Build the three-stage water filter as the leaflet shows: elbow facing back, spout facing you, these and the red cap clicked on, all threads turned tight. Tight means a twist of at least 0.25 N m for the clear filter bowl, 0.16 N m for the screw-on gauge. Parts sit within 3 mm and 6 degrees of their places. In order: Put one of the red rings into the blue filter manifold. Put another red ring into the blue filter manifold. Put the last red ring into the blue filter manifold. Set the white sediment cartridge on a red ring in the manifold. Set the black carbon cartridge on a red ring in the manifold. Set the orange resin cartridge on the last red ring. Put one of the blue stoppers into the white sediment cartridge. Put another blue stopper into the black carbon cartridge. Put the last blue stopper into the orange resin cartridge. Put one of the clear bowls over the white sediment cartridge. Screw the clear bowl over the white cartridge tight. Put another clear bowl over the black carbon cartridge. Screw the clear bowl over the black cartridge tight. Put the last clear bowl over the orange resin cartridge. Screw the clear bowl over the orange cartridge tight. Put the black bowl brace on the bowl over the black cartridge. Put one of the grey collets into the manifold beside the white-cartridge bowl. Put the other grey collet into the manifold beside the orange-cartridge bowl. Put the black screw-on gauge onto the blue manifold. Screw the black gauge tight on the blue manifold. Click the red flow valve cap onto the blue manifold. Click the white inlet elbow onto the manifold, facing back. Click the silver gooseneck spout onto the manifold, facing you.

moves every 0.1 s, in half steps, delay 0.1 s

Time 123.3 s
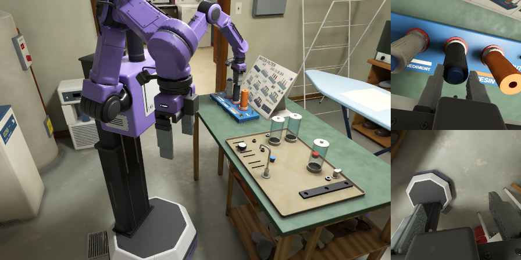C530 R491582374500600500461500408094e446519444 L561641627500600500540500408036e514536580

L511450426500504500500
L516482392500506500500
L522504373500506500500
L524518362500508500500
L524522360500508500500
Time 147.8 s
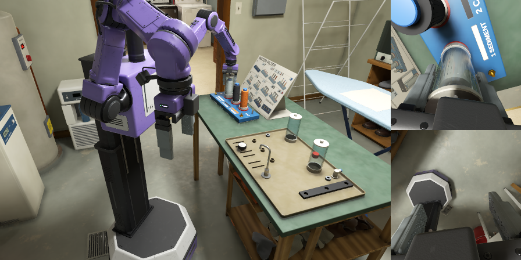C530 R490582373500600500461500408094e446519444 L552652649500600500406500533058e512546596

L500500500500554500500
L500498500500520500500
hold
hold
hold
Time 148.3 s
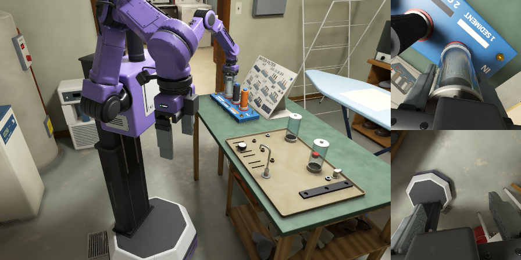C530 R490582373500600500461500408094e446519444 L552652649500600500422500563058e509546599

L500500500500498500510
L500500500500490500500
L500500500500450500500
L500500498500406500500
L500500500500372500500
L500500500500358500500e543506462
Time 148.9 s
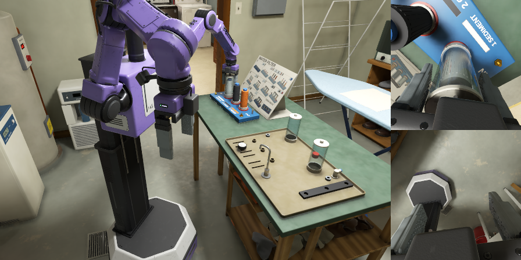C530 R490582374500600500461500408094e446519444 L552652649500600500410500543068e511546597

L500498500502354500500
L500500500500354500500
L500500500500354500500
L500500500500354500500
L500498500500354500500
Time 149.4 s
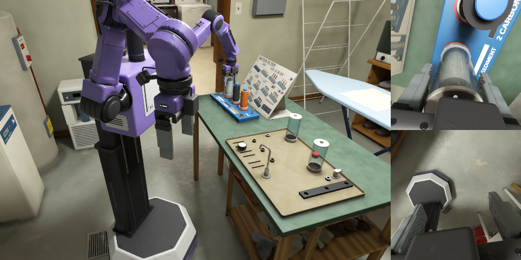C530 R490582373500600500461500408094e446519444 L552652649500600500417500444068e519547590

L500500500500354500500e533518471
L500500500500354500500
L500500500500354500500
L500500500500354500500
L498500500500354500500e526520478
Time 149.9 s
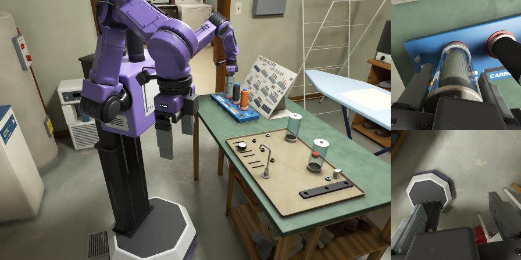C530 R490582373500600500461500408094e446519444 L552652649500600500519500402068e527551583

L500498500500354500500
L500498500500354500500
L500500500500354500500e519520484
L500500500500354498500
L500500500500354498500
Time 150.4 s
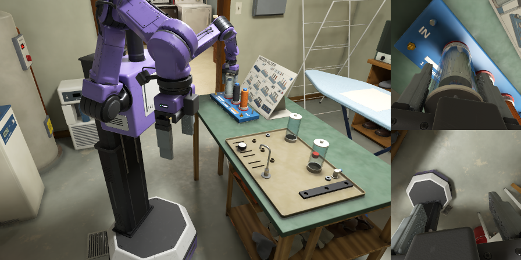C530 R490582373500600500461500408094e446519444 L552652649500600500591500458068e530555580

L500500500500352500500e515518485
L500500500500352500500
L500500500500362500500
L500500500500402500500
L498500498500446500500
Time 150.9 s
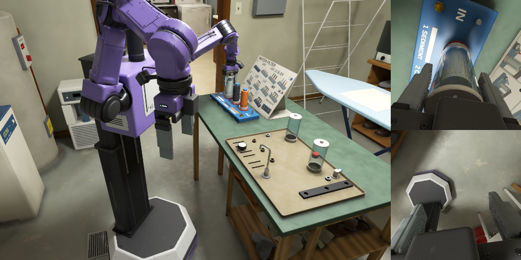C530 R490582373500600500461500408094e446519444 L552652649500600500581500558068e533558577

hold
hold
hold
hold
L500500500500502500487
L500500500500512500500
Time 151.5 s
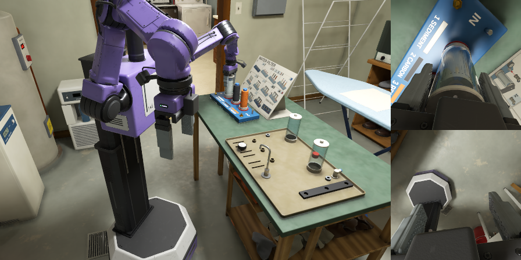C530 R490582373500600500461500408094e446519444 L552652649500600500565500576068e534558577

L500500500500550500500e498498500
L500500500500592500500
L500500500500624500500e493492508
L500500500500638500500
L500500500500642500500
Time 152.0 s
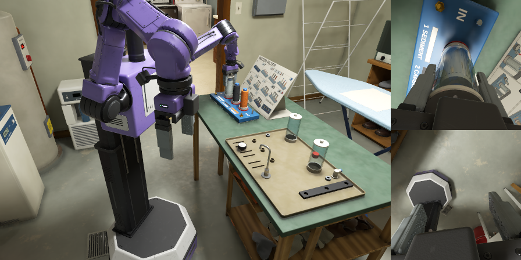C530 R490582373500600500461500408094e446519444 L552652649500600500594500533058e533557578

L500500500500642500500e486486513
L500500500500642500500
L500500502500642500500
L500500502500642500500e483486518
L500500502500644500500
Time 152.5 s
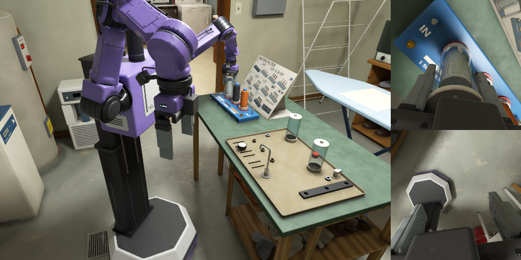C530 R490582373500600500461500408094e446519444 L552652649500600500577500437058e529554581

L500500502500644502500
L500500500500642502500
L502500500500642502500e478484521
L502500500500642500500
L502500500500642500500
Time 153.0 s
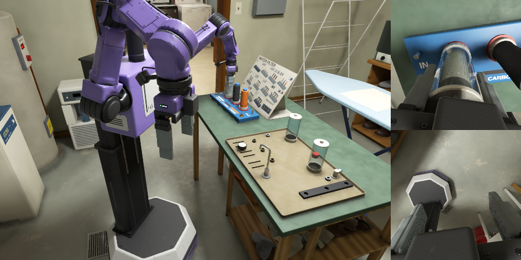C530 R490582373500600500461500408094e446519444 L552652649500600500486500401058e524550586

L502500500500642500500e472486524
L502500500500642500500
L502500500500642500500
L502500500500642500500
L502500500500644500500
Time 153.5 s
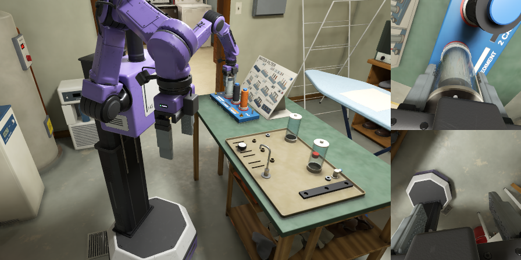C530 R490582373500600500461500408094e446519444 L552652649500600500408500461058e518547592

L502500500498644500500e464494532
L502500498498636500500
L502500498498596500500
L502500498498552500500
hold
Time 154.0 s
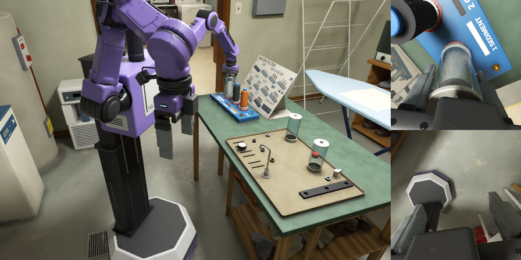C530 R490582374500600500461500408094e446519444 L552653649500600500411500545058e512546596

hold
hold
hold
L502500500500496500510
L502500500500488500500
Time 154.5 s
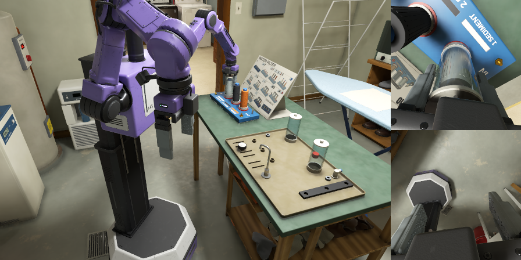C530 R490582374500600500461500408094e446519444 L552653649500600500415500553058e511546597

L500500500500448500500
L498500500498404500500
L498500500498372500500
L498498500500358500500e542510465
L500500498500356500500
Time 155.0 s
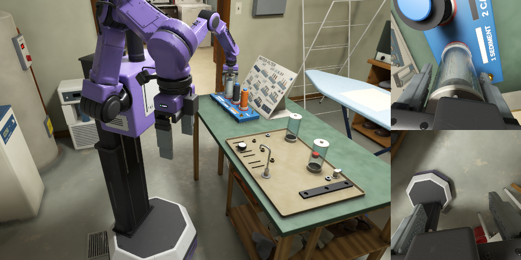C530 R490582373500600500461500408094e446519444 L552653649500600500400500491068e516547593

L500500498500354500500
L500500500500354500500
L498500500500354500500
L498498500500354500500e535518470
L500500500500354500500
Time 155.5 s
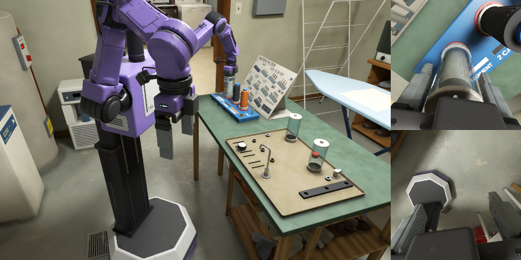C530 R490582373500600500461500408094e446519444 L552653649500600500450500414068e522549588

L500500500500354500500
L500500500500354500500
L500500500500354500500
L500498500500354500500e524520479
L500498500500354498500
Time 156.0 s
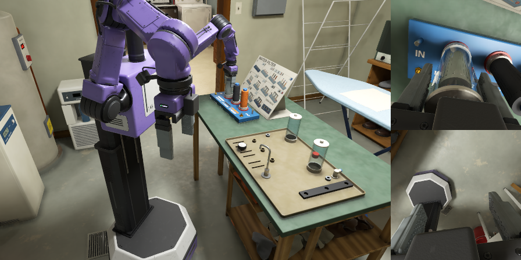C530 R490582373500600500461500408094e446519444 L552653649500600500550500414068e528553583

L500500500500354498500
L500500500500354500500e517520484
L500500500500354500500
L500500500500354500500
L500500500500354498500e514516489
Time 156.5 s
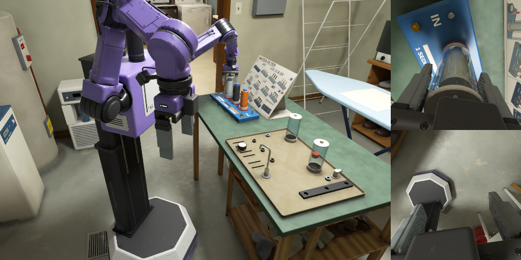C530 R490582373500600500461500408094e446519444 L552652649500600500599500512068e532557578

L500500500500354500500
L500500500500360500500
L500500500500400500500
hold
L498500500500480500500
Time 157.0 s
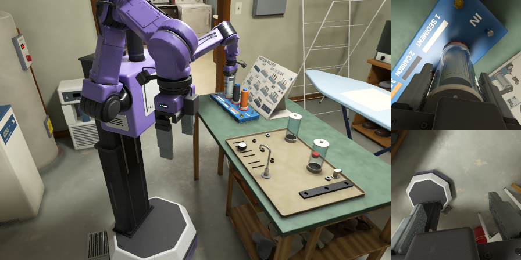C530 R490582373500600500461500408094e446519444 L552653649500600500559500581068e534559577

hold
hold
hold
L500500500500504500487
L500498500500512500500
L500498500500550500500e498498500
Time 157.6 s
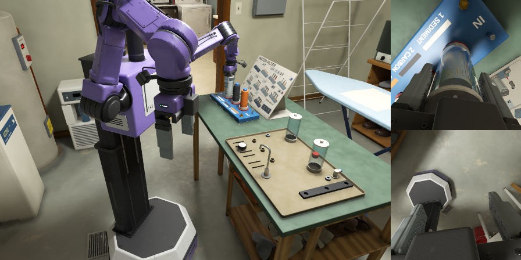C530 R490582373500600500461500408094e446519444 L552653649500600500556500583058e534559577

L502500500500594500500
L502500500500628500500e493492506
L502500500500642500500
L502500500500646500500
L500500500500644500500e488486513
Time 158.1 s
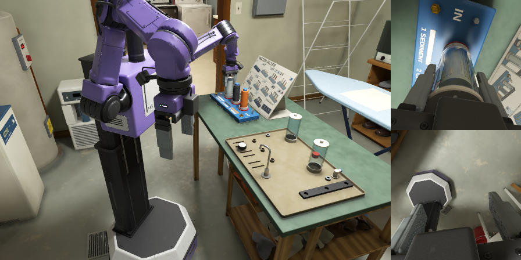C530 R490582373500600500461500408094e446519444 L552653649500600500597500524058e532557578

L500500498498644500500
L500500498498646500500
L500500498498646500500e483484516
L500500498500646500500
L500500500500646500500
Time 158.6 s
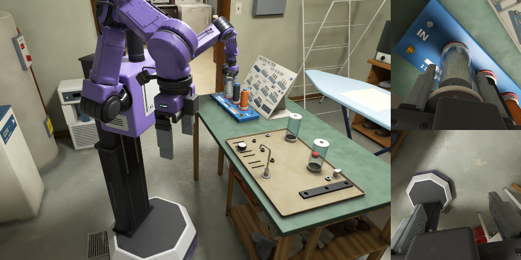C530 R490582374500600500461500408094e446519444 L552653649500600500569500428058e529554581

L500500498500646500500
L500500498500646500500e478482521
L500500498500646500500
L500500498500646500500
L500500498500646500500
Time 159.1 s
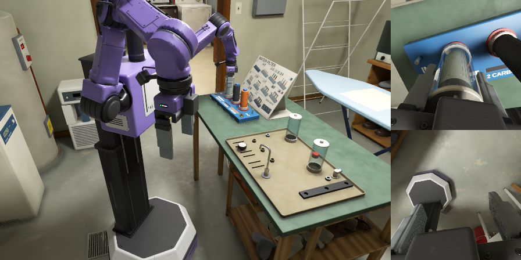C530 R490582374500600500461500408094e446519444 L552653649500600500472500404058e524550586

L500500498500646500500e469486527
L500500500498646500500
L500500500500644500500
L500500500500644500500
L500500500500646500500e465490530
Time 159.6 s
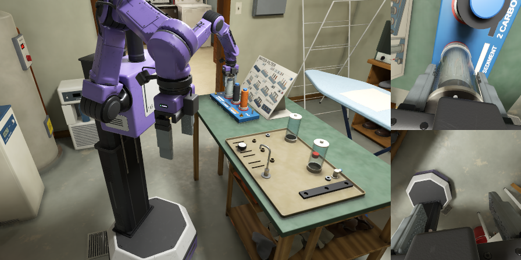C530 R490582373500600500461500408094e446519444 L552653649500600500403500477058e517547592

L500500500500638500500
L500500500500600500500
hold
hold
hold
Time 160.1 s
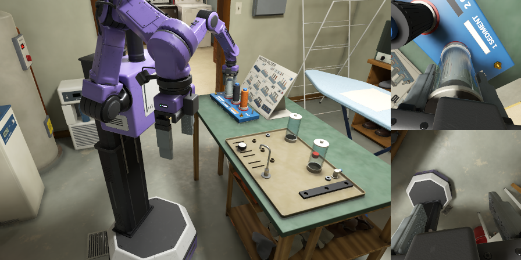C530 R490582373500600500461500408094e446519444 L552653649500600500413500549058e512546596

hold
hold
L500500500500498500510
L500500500500488500500
L500498500500450500500
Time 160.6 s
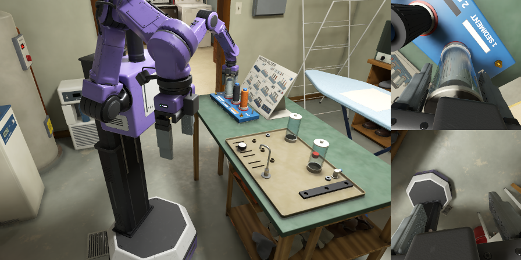C530 R490582373500600500461500408094e446519444 L552653649500600500413500549068e512546596

L500498500500406500500
L500498500500372500500
L500500498500358500500
L500500498500354500500e540514467
L500500500500354500500
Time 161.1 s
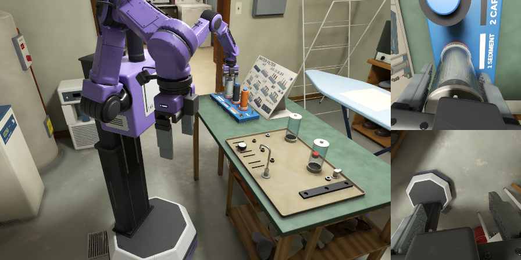C530 R490582373500600500461500408094e446519444 L552653649500600500405500468068e519548591

L500500500500354500500
L500500500500354500500
L500500500500354500500e531518473
L500500500500354500500
L500500500500354500500
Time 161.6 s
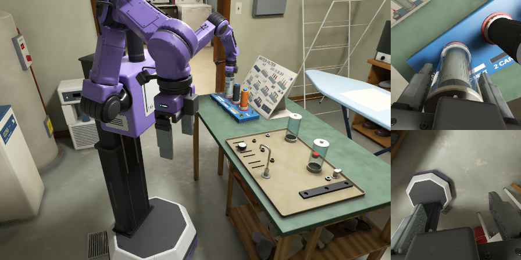C530 R490582373500600500461500408094e446519444 L552653649500600500472500404068e524550586

L500500500500354500500e526520476
L500500500500354498500
L500500500500354500500
L500500500500354500500
L500500500500354500500e519520482
